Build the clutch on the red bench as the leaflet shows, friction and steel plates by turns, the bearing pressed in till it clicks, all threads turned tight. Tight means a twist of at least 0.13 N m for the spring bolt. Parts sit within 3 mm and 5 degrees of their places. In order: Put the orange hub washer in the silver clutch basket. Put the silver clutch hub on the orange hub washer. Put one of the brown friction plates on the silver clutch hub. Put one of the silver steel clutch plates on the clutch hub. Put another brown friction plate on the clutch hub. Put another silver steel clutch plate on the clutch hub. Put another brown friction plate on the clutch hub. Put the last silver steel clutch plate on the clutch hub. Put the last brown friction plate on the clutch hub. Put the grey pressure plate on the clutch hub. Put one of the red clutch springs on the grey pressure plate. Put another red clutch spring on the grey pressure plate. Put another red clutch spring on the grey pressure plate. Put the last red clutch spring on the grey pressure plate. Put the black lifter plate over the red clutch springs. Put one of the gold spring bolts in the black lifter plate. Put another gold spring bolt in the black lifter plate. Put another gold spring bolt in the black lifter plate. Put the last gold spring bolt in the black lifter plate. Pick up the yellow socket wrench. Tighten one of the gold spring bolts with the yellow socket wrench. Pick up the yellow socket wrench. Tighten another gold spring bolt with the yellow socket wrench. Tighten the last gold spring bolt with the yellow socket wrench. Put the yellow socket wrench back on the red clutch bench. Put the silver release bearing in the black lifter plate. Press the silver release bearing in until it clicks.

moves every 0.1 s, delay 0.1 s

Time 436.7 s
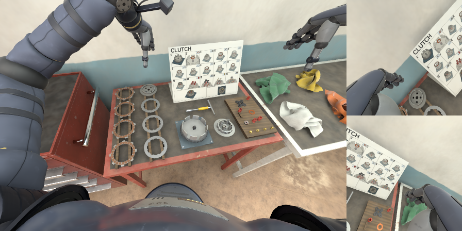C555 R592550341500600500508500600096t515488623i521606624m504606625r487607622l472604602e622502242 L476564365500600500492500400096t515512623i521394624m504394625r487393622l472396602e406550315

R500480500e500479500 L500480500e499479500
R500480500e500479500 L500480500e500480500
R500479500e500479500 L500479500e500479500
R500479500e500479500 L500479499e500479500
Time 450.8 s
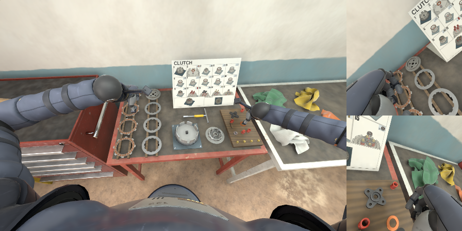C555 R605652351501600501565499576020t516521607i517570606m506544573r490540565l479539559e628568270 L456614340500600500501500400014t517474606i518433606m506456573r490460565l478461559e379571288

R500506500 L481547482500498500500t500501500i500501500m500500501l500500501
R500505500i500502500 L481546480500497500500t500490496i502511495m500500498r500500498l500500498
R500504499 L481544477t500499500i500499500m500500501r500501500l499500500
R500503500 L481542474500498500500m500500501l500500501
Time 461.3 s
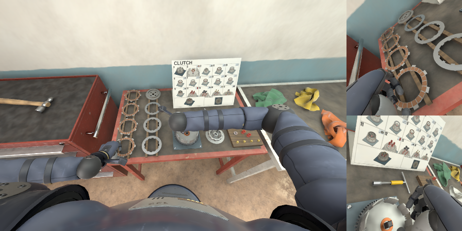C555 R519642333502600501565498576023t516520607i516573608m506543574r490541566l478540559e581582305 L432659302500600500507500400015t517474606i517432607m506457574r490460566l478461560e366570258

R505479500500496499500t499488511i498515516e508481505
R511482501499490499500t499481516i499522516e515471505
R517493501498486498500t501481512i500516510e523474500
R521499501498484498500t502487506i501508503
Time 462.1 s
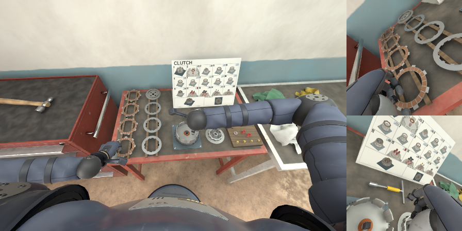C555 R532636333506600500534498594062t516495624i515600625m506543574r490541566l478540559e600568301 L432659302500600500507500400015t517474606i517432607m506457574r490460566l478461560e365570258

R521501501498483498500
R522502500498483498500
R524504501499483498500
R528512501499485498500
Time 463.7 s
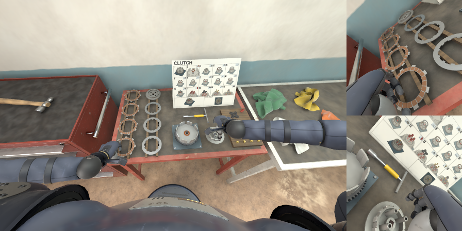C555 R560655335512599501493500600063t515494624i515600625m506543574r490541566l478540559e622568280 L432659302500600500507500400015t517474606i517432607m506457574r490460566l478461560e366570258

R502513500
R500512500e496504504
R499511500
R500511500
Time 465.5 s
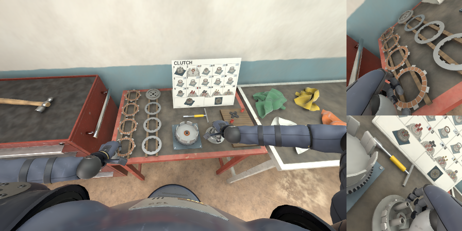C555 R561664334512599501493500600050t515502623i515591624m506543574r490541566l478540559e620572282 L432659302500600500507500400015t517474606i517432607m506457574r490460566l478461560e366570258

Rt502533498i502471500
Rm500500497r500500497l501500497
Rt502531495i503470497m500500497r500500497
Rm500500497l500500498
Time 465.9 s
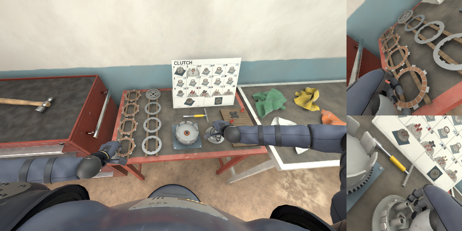C555 R561663335512599501494500600047t515505624i514590626m506543570r490541562l479540556e620572282 L432659302500600500507500400015t517474606i517432607m506457574r490460566l478461560e366570258

Rm500500497r500500497l500500498
hold
R500500500m500500497r500501497l500501498
R500494500
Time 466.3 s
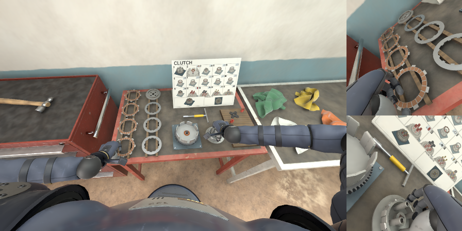C555 R561663334512599501494500600046t515505624i515590626m506543566r490541559l479540553e620572281 L432659302500600500507500400015t517474606i517432607m506457574r490460566l478461560e366570258

R500487501
R500477501t501529495m500501498r500501498l500501498
R498468500e507481498
R494460499e505478500
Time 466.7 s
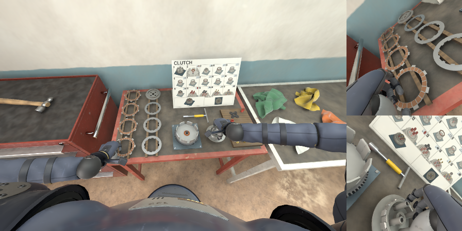C555 R561655334512599501493500600046t515506624i515591626m506544563r490542556l478541551e622567280 L432659302500600500507500400015t517474606i517432607m506457574r490460566l478461560e365570258

R488457500e502480503
R473467500e491489515
R459482499e477500528
R451493498e468507534
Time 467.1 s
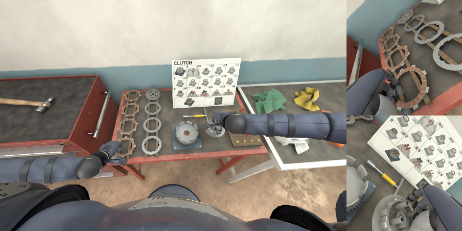C555 R551642334512599501494500600046t515506624i515591625m506544563r490542556l478541551e618563286 L432659302500600500507500400015t517474606i517432607m506457574r490460566l478461560e365570258

R449498498e463511534
R451501498500499500500e461512531
R455502498e463512526
R463502498e467510520
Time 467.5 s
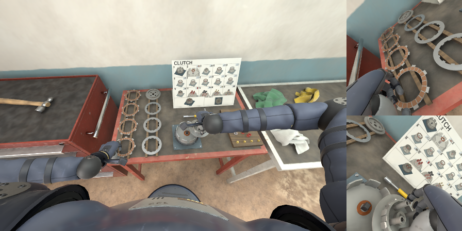C555 R530642333512599501493500600046t515506624i515591625m506544563r490542556l478541551e603567299 L432659302500600500507500400015t517474606i517432607m506457574r490460566l478461560e366570258

R471502499
R478504499
R482504499
R489502499
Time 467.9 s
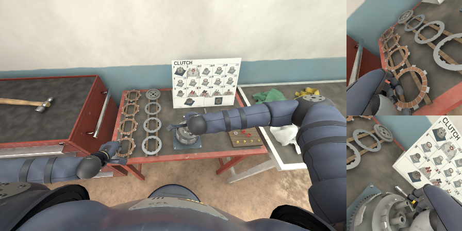C555 R520644333512599501493500600046t515506624i515591625m506544563r490542556l478541551e593571304 L432659302500600500507500400015t517474606i517432607m506457574r490460566l478461560e366570258

hold
hold
hold
hold
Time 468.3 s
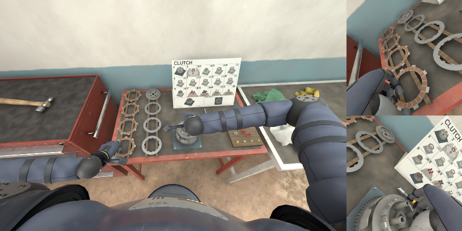C555 R519644333512599501493500600046t515506624i515591625m506544563r490542556l478541551e592572304 L432659302500600500507500400015t517474606i517432607m506457574r490460566l478461560e366570258

R500503499500500501500
R501507498499500502500
R501509498
R501508499500500501500
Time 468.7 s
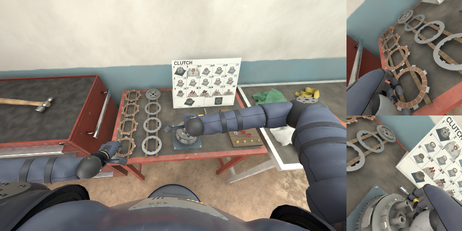C555 R519647332510599500493501600046t515506624i515591625m506544563r490542556l478541551e593573303 L432659302500600500507500400015t517474606i517432607m506457574r490460566l478461560e366570258

R500508499
R500507500
R500507500e497501501
R500508500
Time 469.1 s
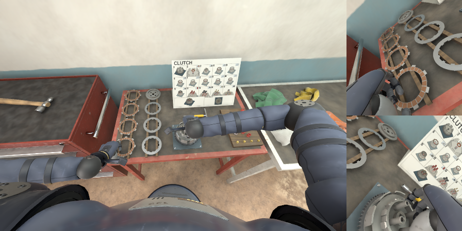C555 R519651332510600500493501600046t515507624i515591625m506544563r490542556l478541551e593575303 L432659302500600500507500400015t517474606i517432607m506457574r490460566l478461560e366570258

R500509500
R500508499
R500504499
R500501500
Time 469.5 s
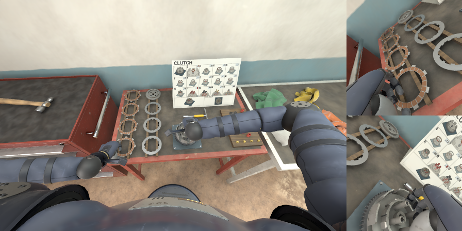C555 R519653332510600500493501600046t515507624i515591625m506544563r490542556l478541551e592577303 L432659302500600500507500400015t517474606i517432607m506457574r490460566l478461560e366570258

hold
hold
Rt500514499i501484500 L501508500
Rt501500500i500499500 L503515501e503509507
R500501500t500498500i500501500 L503516500
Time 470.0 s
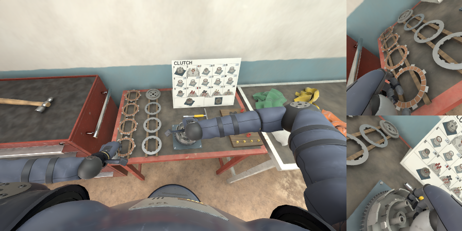C555 R519654332510600500493501600048t515506624i515592625m506544563r490542556l478541551e592577303 L432662302500600500507500400015t517474606i517432607m506457574r490460566l478461560e366572259

R500499500t500498500i500502500 L502513501
R500489500t500499500 L501512500
R502477501500499501500 L500509500
R511472505500496503500t500499500m500500502r500499502l500499501 L500505499
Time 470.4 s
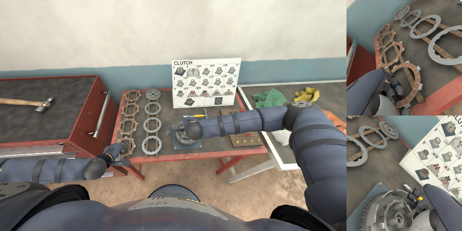C555 R519649332509600500492500600051t515503624i515594625m506544563r490542556l478541551e594575303 L433667302500600500507500400015t517474606i517432607m506457574r490460566l478461560e368576260

R522472510499492506500t500497500m500499506r500497503e536473486
R531478514499488509500m500498507r500499505l500499504e545473476
R534484515499486510500m500499507r500500504e547476469
R535488515499486511500m500500505r500500503l501499506e541479467 L500500500
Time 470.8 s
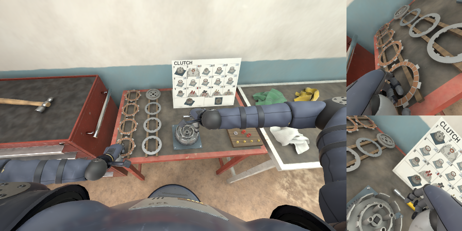C555 R530640338498600500476500597053t515501624i515594625m506543571r490540561l478540554e610564294 L433667302500600500507500400015t517474606i517432607m506457574r490460566l478461560e368576260

R535488516499486511500t500499500r500501504
R535488516499486511500m500501502l501499504
R533488516499487511500r500500502l500500502
R525490513499490509500r500500502e508471492 Le500500501
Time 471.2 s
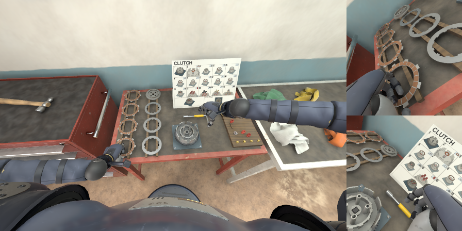C555 R544635344483598496458496591054t515500624i515594625m506544574r490541565l479539559e622554282 L433668302500600500507500400015t517474606i517432607m506457574r490460566l478461560e368576260

R518493509500493506500r500499501e500472500 Le500500501
R513494507500494504500e498479501
R513495507500495503500e500489499
R514495508500495504500e503500496
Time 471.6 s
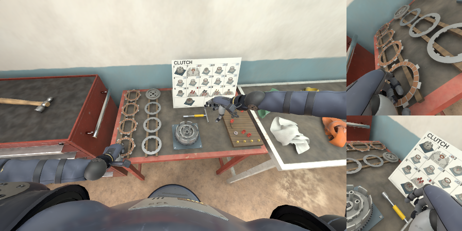C555 R551631348476597494449493586054t515500624i515594625m506544574r490540566l479539560e623545282 L433667302500600500507500400015t517474606i517432607m506457574r490460566l478461560e368576260

R518494509499493505500e511521487
R522494510499491507500e513534481
R523492510500490507500e510535482
R519492509500492506500e504523491
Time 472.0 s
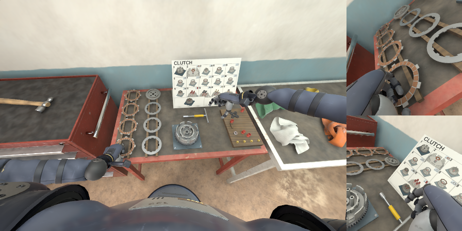C555 R558629352469595490441489580054t515500624i515594625m506544574r490540566l479539560e627556276 L432667302500600500507500400015t517474606i517432607m506457574r490460566l478461560e368576261

R513495506500494505500
R505497503
hold
R500500500
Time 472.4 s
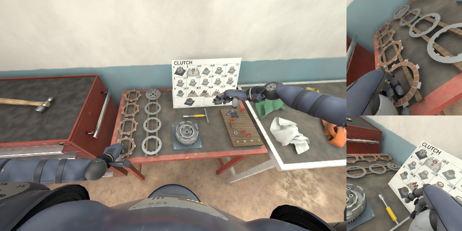C555 R562627354465593489437486577054t515500624i515594625m506544574r490540566l479539560e627560275 L433667302500600500507500400015t517474606i517432607m506457574r490460566l478461560e368576261

hold
Lt500495500i500504500
hold
Li500504500
Li500505500
Lt500499500
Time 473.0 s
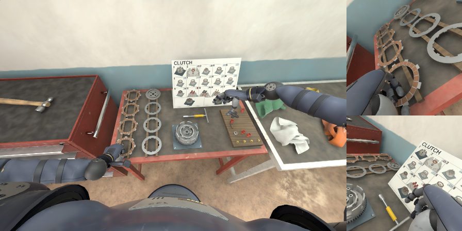C555 R562627354465593489437486577054t515500624i515594625m506544574r490540566l479539560e627560275 L433667302500600500507500400008t517470606i518436607m506457574r490460566l478461560e368576261

Lt500498500i500505500
Lt500497500i500505500
Lt501500500i500501500
Lt501497498i501504497m500500499r500500499l501500499
Lt501494497i502507496m500500497r500500497l501500497
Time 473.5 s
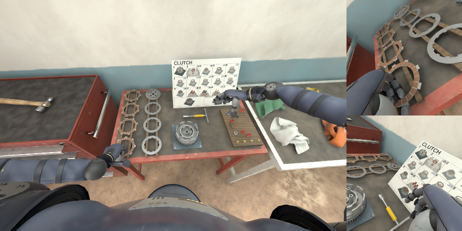C555 R562627354465593489437486577054t515500624i515594625m506544574r490540566l479539560e627560275 L433667302500600500507500400005t518469607i518440608m506457574r490460566l478461560e368576261

L500500500t501491496i502509495
Lt500492496m500500497r500500497l501500497
Lt500491496i501510495m500500497r500500497l501500497
Lm500500497r500500497
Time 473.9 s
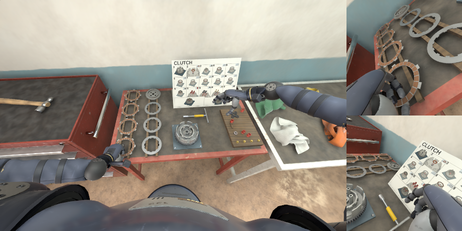C555 R562627354465593489437486577054t515500624i515594625m506544574r490540566l479539560e627560275 L433667302500600500507500400005t518468606i519439608m506457571r490460563l479461556e368576261

Lm500500497r500500497l500500498
Lm500500497r500499497l500500498
hold
L500499500m500500497r500499498l500499498
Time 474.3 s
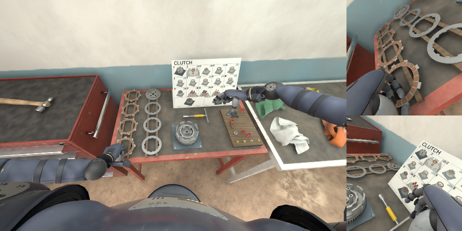C555 R562627354465593489437486577054t515500624i515594625m506544574r490540566l479539560e627560275 L433667302500600500507500400005t518468607i518439608m506456567r490460559l479461553e368576261

L500494500
L500490500
L500489500m500499498r499499499l500499499
L500489500
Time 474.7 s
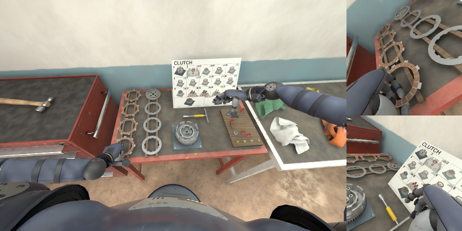C555 R562627354465593489437486577054t515500624i515594625m506544574r490540566l479539560e627560275 L433665302500600500507500400005t518468607i518439608m506456564r490459557l479460552e367574260

L500489500
L501488503r500498499l500499500
L503483509
L506478519
